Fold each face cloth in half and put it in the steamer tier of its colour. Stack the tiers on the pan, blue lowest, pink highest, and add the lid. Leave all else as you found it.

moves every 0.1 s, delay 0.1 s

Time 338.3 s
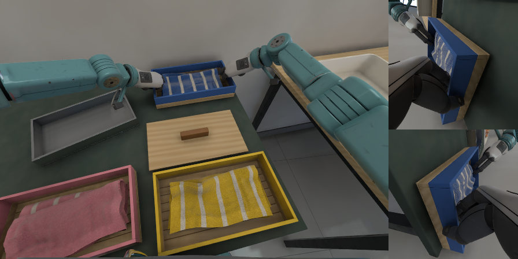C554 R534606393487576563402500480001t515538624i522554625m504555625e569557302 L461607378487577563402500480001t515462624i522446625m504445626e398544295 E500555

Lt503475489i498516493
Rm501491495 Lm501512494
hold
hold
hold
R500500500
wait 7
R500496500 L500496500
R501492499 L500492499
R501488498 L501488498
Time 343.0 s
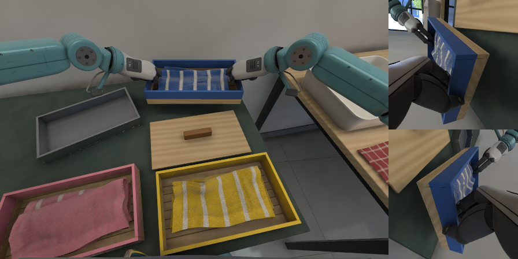C554 R537590368501577564400500501001t516538624i522554625m504555625e606558284 L463591369501577564400500502001t516462624i521446625m505445626e390536290 E500555

B499501507
B499501508
B500501508
B500501508
B499501508
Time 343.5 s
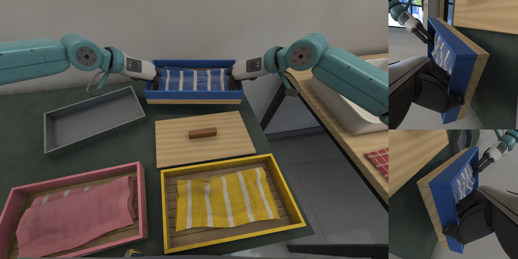C554 R537590368501577564400500501001t516538624i522554625m504555625e605558285 L463591369501577564400500502001t516462624i521446625m505445626e390536290 E500555

B499501508
B499501509
B499501509
B500501509
B500501509
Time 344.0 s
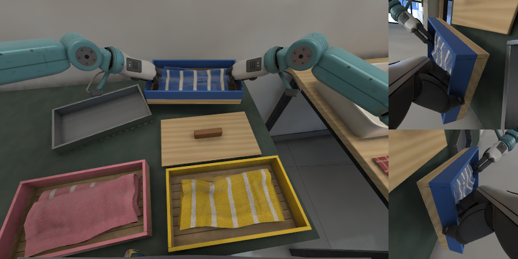C554 R537590368501577564400500501001t516538624i522554625m504555625e605558285 L463591369501577564400500502001t516462624i521446625m505445626e390536290 E500555

B499501509
B499501508
R500499499 B499501508
B499500508
Ri498486494m501489494 B500500508
